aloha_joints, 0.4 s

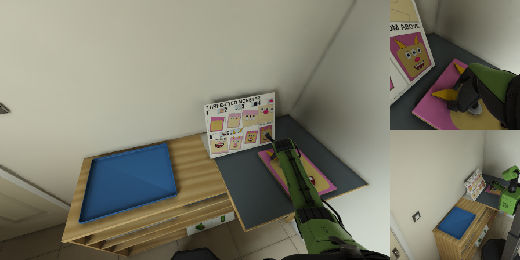R joints 18 33 72 -70 75, 535 -506 31, 18 5 -98, 25 -97 0, 19, tips 14 21 125, 15 66 126, 7 44 67, -10 41 59. Torso joints 753. Base. Head -7 46. Camera 129 -9 709, 69 -8 -72, -12 -99 0
[0.307, 0.577, 1.258, -1.221, 1.302, 0.20, 0.014, 0.021, 0.125, 0.015, 0.066, 0.126, 0.007, 0.044, 0.067, -0.010, 0.041, 0.059, 0.753, 0.000, 0.000, 0.000, -0.116, 0.799]

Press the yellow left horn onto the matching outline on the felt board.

[0.303, 0.578, 1.266, -1.225, 1.305, 0.20, 0.014, 0.020, 0.125, 0.015, 0.067, 0.126, 0.007, 0.044, 0.068, -0.010, 0.041, 0.059, 0.752, 0.000, 0.000, 0.000, -0.116, 0.799]
